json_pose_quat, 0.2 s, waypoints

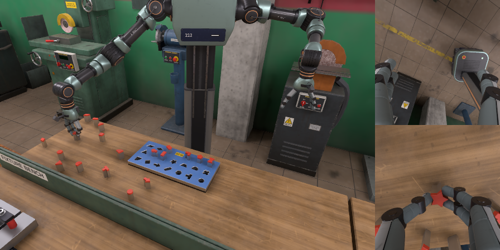R 414 -645 44, 0 0 -100, -54 -84 0, 14, tips 0 -16 146, 12 15 147, -12 15 147. L 369 465 190, 0 0 -100, 0 -100 0, 126, tips 0 75 145, 12 -74 147, -12 -74 147. Base. Camera 1420 -60 730, -85 -1 -53, -2 100 0
{"right": {"position": [0.414, -0.645, 0.044], "rotation": [0.000, -0.960, 0.279, 0.000], "gripper": 0.014, "thumb": [0.000, -0.016, 0.146], "index": [0.012, 0.015, 0.147], "middle": [-0.012, 0.015, 0.147]}, "left": {"position": [0.369, 0.465, 0.190], "rotation": [0.000, 1.000, 0.000, -0.001], "gripper": 0.126, "thumb": [0.000, 0.075, 0.145], "index": [0.012, -0.074, 0.147], "middle": [-0.012, -0.074, 0.147]}, "base": [0.000, 0.000, 0.000]}

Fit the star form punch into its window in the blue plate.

{"right": {"position": [0.413, -0.645, 0.040], "rotation": [-0.002, -0.960, 0.279, 0.003], "gripper": 0.000, "thumb": [0.000, -0.013, 0.146], "index": [0.012, 0.011, 0.147], "middle": [-0.012, 0.011, 0.147]}, "left": {"position": [0.368, 0.465, 0.190]}}
